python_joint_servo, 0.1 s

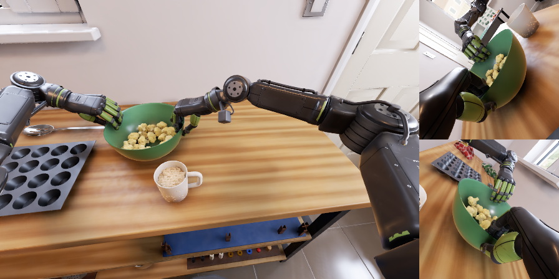R joints 90 31 -88 87 114 -40 -30, 531 30 80, 9 32 -94, 24 91 33, 0, tips 16 38 124, 23 50 124, 4 52 124, -13 54 122, -26 60 109. L joints 80 35 -55 37 121 -99 -101, 591 255 75, 17 -39 -91, 25 91 -34, 0, tips 15 -43 123, 22 -56 125, 4 -56 125, -12 -60 121, -27 -64 109. Torso joints 281. Base. Head -7 43. Camera 106 -9 435, 72 -9 -68, -12 -99 0
right.servo_j([1.567, 0.540, -1.528, 1.525, 1.995, -0.696, -0.532])
right.gripper.move(0.000)
right.move_thumb(0.016, 0.038, 0.124)
right.move_index(0.023, 0.050, 0.124)
right.move_middle(0.004, 0.052, 0.124)
right.move_ring(-0.013, 0.054, 0.122)
right.move_little(-0.026, 0.060, 0.109)
left.servo_j([1.393, 0.613, -0.967, 0.644, 2.118, -1.720, -1.759])
left.gripper.move(0.000)
left.move_thumb(0.015, -0.043, 0.123)
left.move_index(0.022, -0.056, 0.125)
left.move_middle(0.004, -0.056, 0.125)
left.move_ring(-0.012, -0.060, 0.121)
left.move_little(-0.027, -0.064, 0.109)
torso.move(0.281)
base.move(0.000, 0.000, 0.000)
head.move(-0.121, 0.750)

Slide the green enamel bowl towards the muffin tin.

right.servo_j([1.559, 0.533, -1.534, 1.520, 1.988, -0.682, -0.528])
right.move_thumb(0.018, 0.070, 0.109)
right.move_index(0.019, 0.035, 0.117)
right.move_middle(0.005, 0.044, 0.121)
right.move_ring(-0.011, 0.046, 0.118)
right.move_little(-0.026, 0.059, 0.109)
left.servo_j([1.389, 0.607, -0.970, 0.621, 2.111, -1.725, -1.772])
left.move_thumb(0.018, -0.071, 0.108)
left.move_index(0.020, -0.041, 0.118)
left.move_middle(0.004, -0.050, 0.122)
left.move_ring(-0.012, -0.057, 0.120)
left.move_little(-0.027, -0.062, 0.109)
